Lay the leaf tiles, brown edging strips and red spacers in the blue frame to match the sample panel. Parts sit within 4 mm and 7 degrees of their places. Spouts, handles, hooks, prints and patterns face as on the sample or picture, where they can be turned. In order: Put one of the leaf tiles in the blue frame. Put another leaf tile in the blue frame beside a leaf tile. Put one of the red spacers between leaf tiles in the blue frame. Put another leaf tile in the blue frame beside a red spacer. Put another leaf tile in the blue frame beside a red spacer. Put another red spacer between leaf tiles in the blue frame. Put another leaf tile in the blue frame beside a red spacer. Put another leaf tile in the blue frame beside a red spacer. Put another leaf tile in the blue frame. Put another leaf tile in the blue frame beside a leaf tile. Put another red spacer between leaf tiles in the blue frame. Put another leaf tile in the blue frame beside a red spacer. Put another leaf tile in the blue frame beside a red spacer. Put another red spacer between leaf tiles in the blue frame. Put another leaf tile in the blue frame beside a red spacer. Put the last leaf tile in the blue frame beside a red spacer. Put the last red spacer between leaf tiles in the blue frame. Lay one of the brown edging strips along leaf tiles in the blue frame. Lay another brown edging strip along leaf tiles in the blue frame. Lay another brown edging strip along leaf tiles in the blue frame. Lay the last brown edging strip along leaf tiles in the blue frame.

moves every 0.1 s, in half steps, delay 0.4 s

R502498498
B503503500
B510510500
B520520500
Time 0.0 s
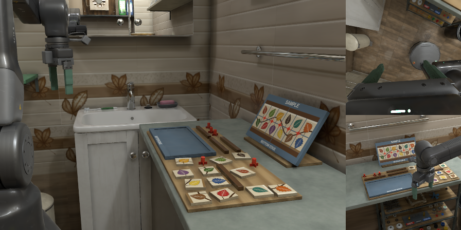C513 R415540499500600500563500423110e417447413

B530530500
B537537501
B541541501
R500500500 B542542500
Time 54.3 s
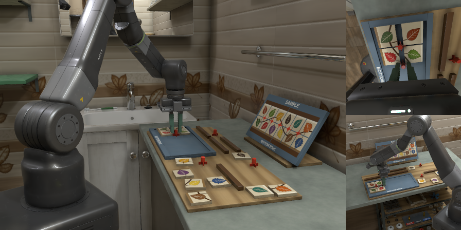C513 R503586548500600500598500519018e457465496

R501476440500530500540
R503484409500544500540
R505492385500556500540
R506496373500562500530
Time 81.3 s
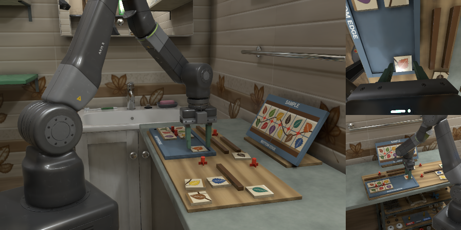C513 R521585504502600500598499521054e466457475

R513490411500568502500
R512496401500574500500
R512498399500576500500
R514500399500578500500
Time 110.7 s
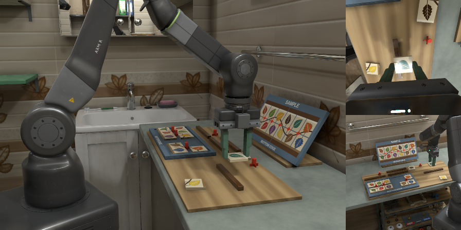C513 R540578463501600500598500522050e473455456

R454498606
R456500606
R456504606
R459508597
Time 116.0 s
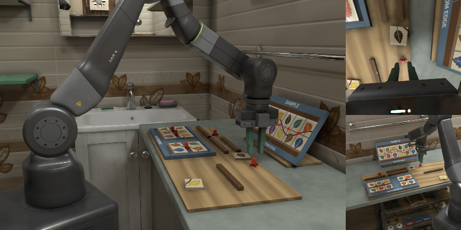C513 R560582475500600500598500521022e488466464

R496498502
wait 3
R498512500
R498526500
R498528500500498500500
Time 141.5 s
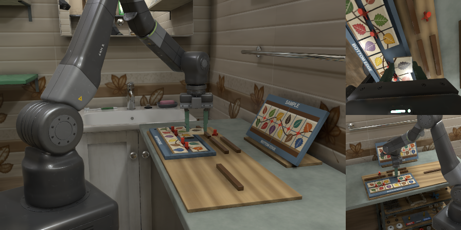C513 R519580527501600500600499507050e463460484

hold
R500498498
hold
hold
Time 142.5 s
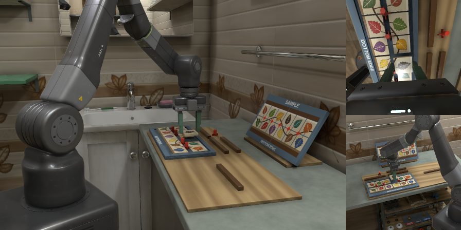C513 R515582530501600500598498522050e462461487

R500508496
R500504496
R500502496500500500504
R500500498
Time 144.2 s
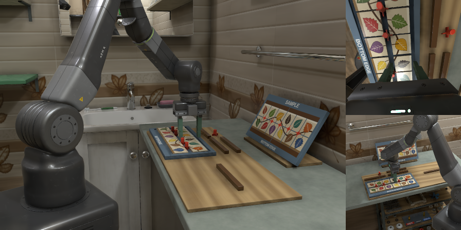C513 R516584530501600500598499522054e463462487

R569500565500486502500
R567504565500486502500
R556508556500488500500
R546510545502490498500
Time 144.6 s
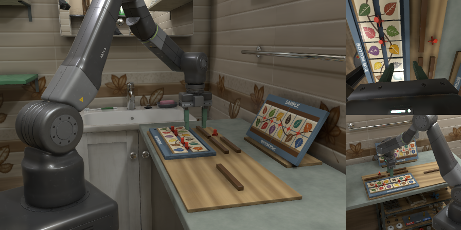C513 R524579539501600500596499528031e468467492

R528508526502494500500
R513506511
R504502504
hold
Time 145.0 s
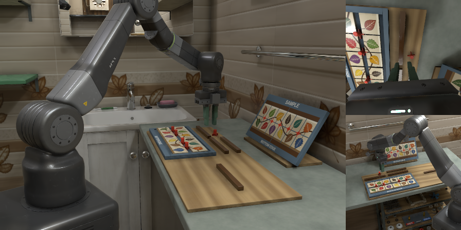C513 R538581552500600500593500537022e477478501

hold
R500512498
R500526498
R500528498500498500500
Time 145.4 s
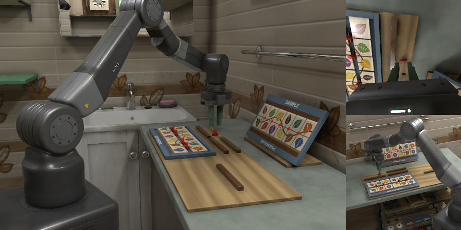C513 R541582555500600500592500539022e478480502

R498518498
R498510496
R498506498
hold
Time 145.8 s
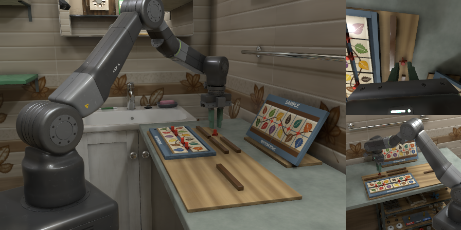C513 R542586555500600500592500539022e479482504

hold
R500498498500500498487
hold
hold
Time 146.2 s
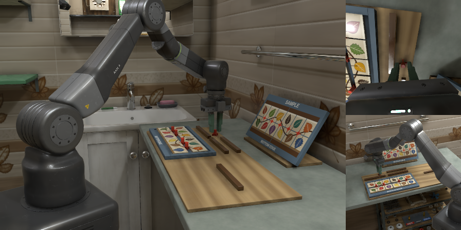C513 R541588555500600500592500540022e479483504

hold
hold
hold
R498496498
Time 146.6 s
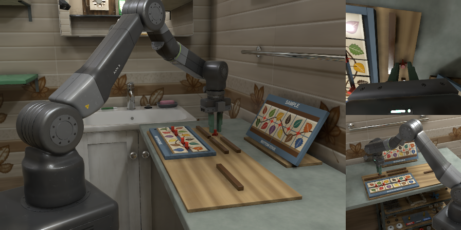C513 R541588555501600500592499540022e479482504

R498488498
R498478498
R498466496
R491456493500502500500
R475456484500504500500
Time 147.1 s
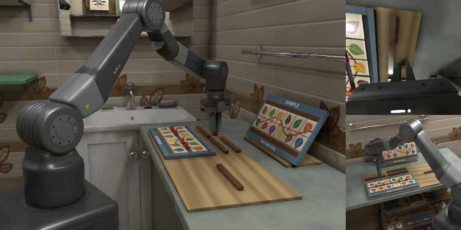C513 R541588555501600500592500540011e479482504

R454462473500508500500
R431474459500510500500
R414486449500512502500
R405498445500514502500
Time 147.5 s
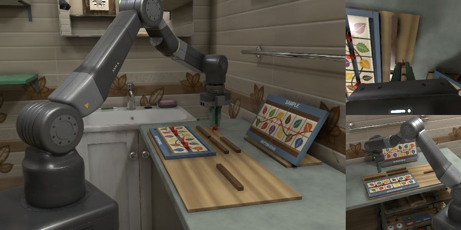C513 R540580554501600500592500539011e476477500

R405508445500514500500
R418516452500512500500
R435518463500510500500
R460516475
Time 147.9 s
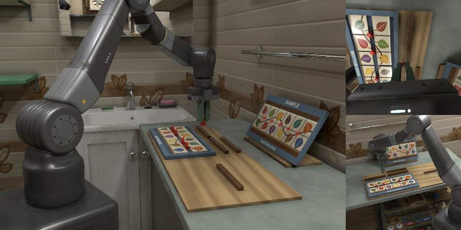C513 R524576545500600500595500531011e464465492

R479512486500502502500
R494506494500502502500
hold
hold
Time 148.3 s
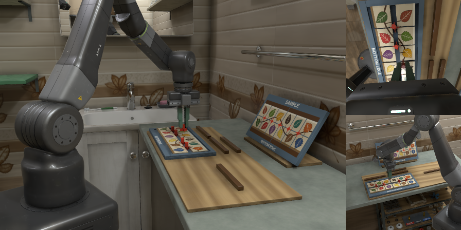C513 R508580536501600500597499523011e457459487

hold
R498508498500482500500
R498516498500466500500
R500518498500476500500
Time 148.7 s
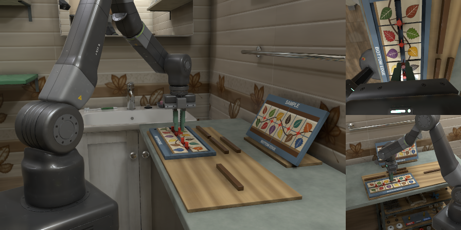C513 R506581535500600500598500522011e457460487

R500516498
R500512498
R498508498
R498504498
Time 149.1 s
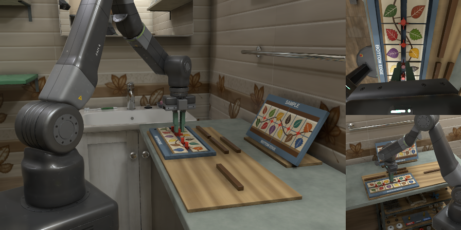C513 R506583535500600500593500536011e458461489

R500502498500500500507
R500500498
hold
hold
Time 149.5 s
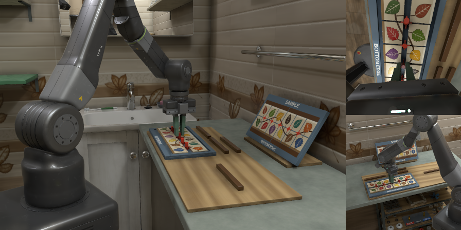C513 R506586535500600500593500537011e459462490

hold
hold
R500494498
R500486498
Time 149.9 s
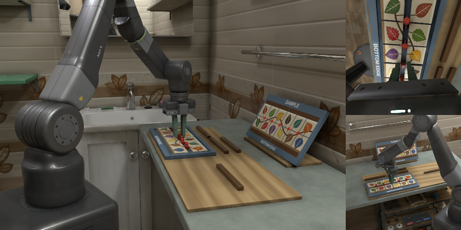C513 R506586535500600500593500537018e459462490

R500478496
R503474488
R511474467
R520478444500502500507
R532484417500506500500
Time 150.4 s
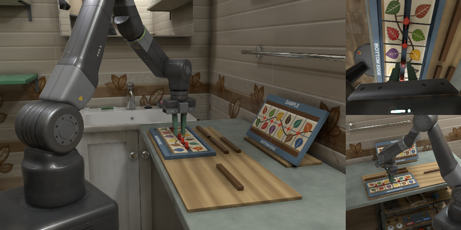C513 R506584534500600500593500537018e458461488

R540492397500506500500
R543496384500506500500
R545498382500506498500
R545498380498506498500
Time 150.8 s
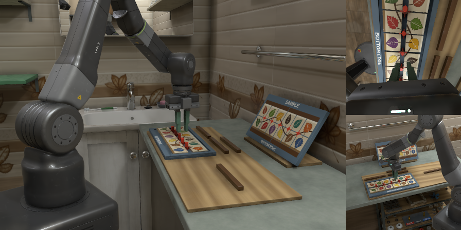C513 R511579523500600500594500535025e459457481

R545498380498508500500
R545500382500508500500
R545502382500506498500
R545504382498506498500
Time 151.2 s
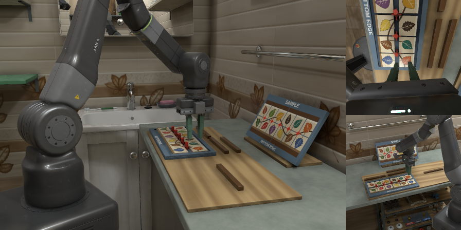C513 R521579497500600500595500531025e462454469

R543510386498506500500
R539518403498506500500
R530520421
R518518450498502498500
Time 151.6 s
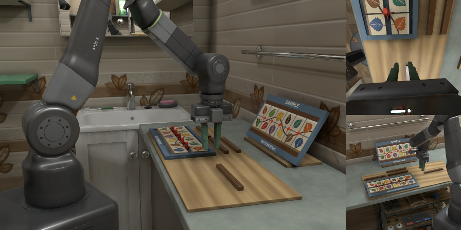C513 R531579472500600501597500526025e468454459

R508514475
hold
R500500500
hold
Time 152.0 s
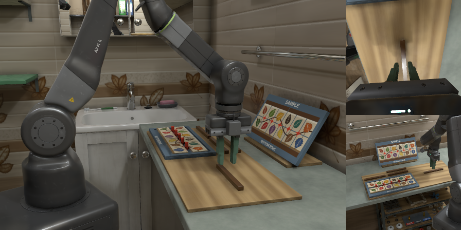C513 R538584454500600500597500523025e476456453

hold
hold
hold
hold
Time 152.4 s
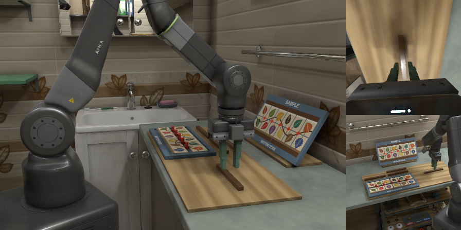C513 R538585453500600500597500522025e477457453

hold
R496498500
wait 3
R498512500
R498524500
R498524500
R498516500
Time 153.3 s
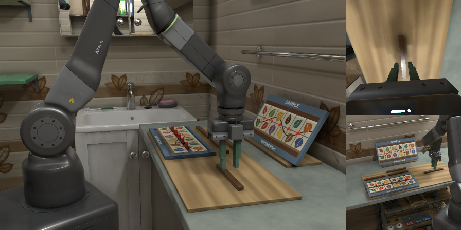C513 R538584453500600500597500522025e476457453

R498508500
R498504500500502500485
hold
hold
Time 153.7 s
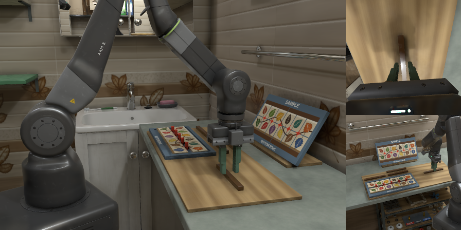C513 R538589453500600500597500522025e480459454

hold
hold
hold
R498496500
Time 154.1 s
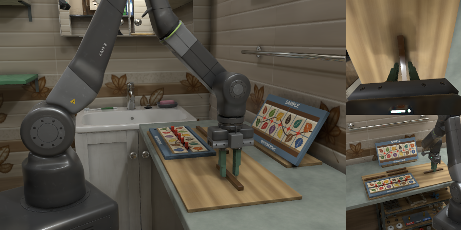C513 R538590454500600500598500522017e480459454

R498488500
R498478500
R496466502
R491458509
R478456526
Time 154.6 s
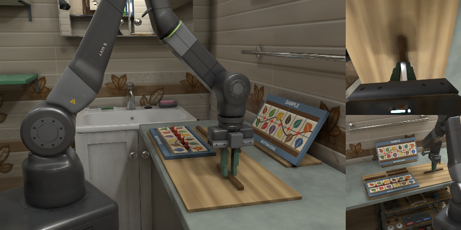C513 R538589454500600500598500522014e480458454

R464460547
R445474570
R431488588
R425494596
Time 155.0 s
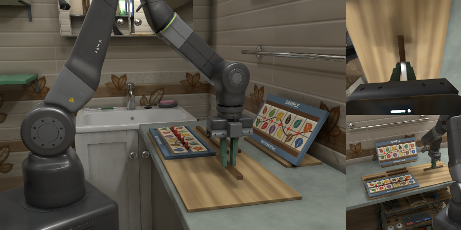C513 R536581456500600500598500522014e472455454

R424498600
R422500600
R422500600
R424502600
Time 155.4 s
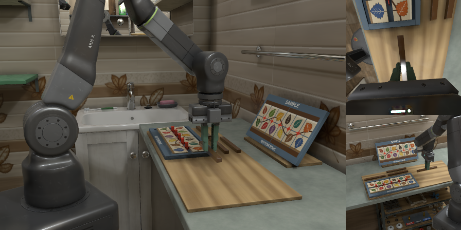C513 R523577474500600499598500522014e461451459

R425508596
R434514583
R449518566
R469516543
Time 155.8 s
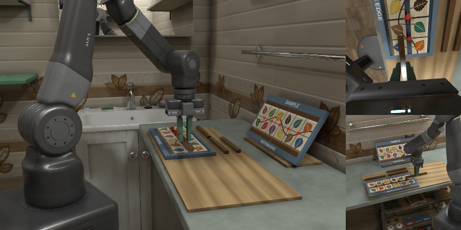C513 R506578496501600499598500522014e452450465

R486512521
R494506506
R498500500502500500500
hold
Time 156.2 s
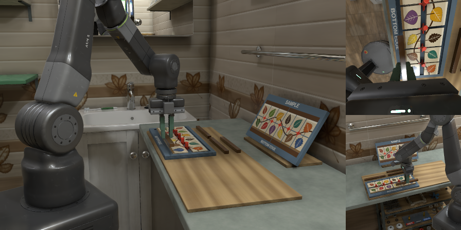C513 R495581511500600499598500522014e449451473

hold
hold
hold
hold
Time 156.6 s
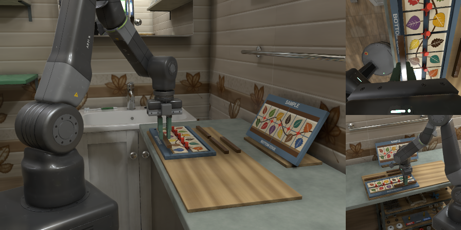C513 R494582512500600500598500522014e449452473

R502500498
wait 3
R498510498
R498520498
R500520500
R500514500
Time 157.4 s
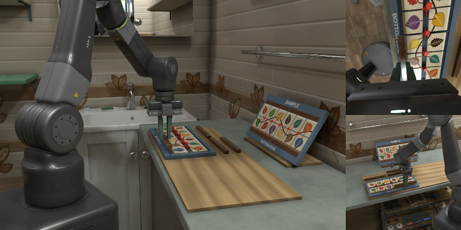C513 R494582512500600500598500522014e450452473

R504506500
R508502499
R508500501
R508500501
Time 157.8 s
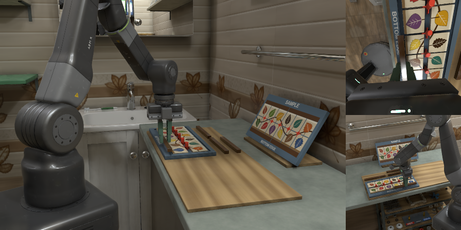C513 R494586512500600500598500522014e451453476

hold
R504502500
R504506500
R502508500
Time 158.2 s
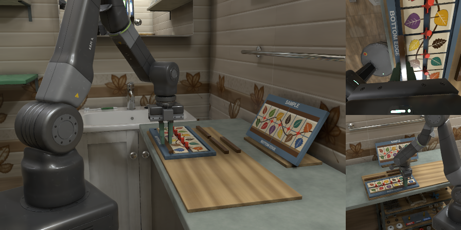C513 R495586512500600500598500522014e452454477

R502510500
R502512498500500500510
R504512498500500500507
hold
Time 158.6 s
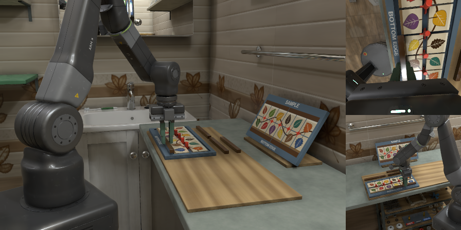C513 R496586513500600500598500522014e453454477

hold
R498498498
hold
hold
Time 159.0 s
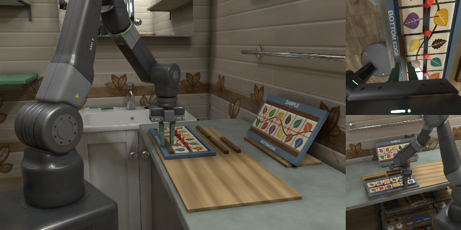C513 R496588512500600500598500521024e454455478

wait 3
R500498500
R502498500
R504498500
R504498500
R504500500
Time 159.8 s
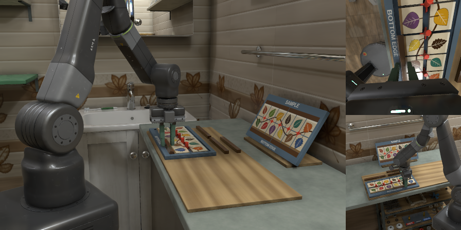C513 R496588512500600500598500522021e453454478

R502498498
R500490498
R498482498
R506486502
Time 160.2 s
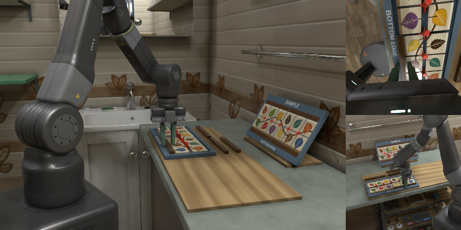C513 R497588513500600500598500522022e454455478

R512494503
R510504501
R504510500
R500510498
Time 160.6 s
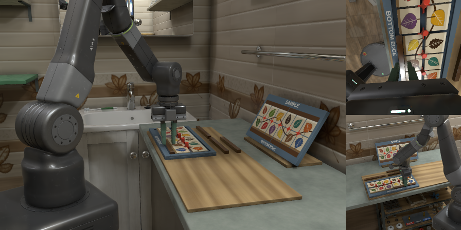C513 R497585513500600500598500522021e453454477

R500506498
hold
hold
R498494498
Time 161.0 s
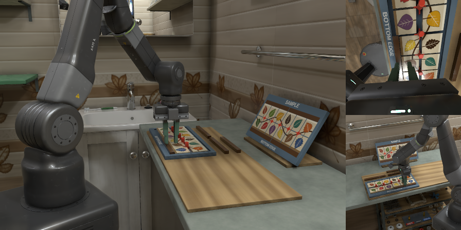C513 R499587513500600500598500522021e455455478

R498488498
hold
R500496498
hold
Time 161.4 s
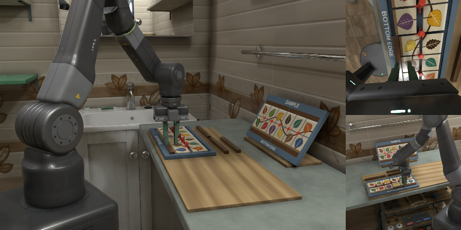C513 R499587513500600500598500522021e455455478

hold
R500494500
R500488500
R502482498
R508478499
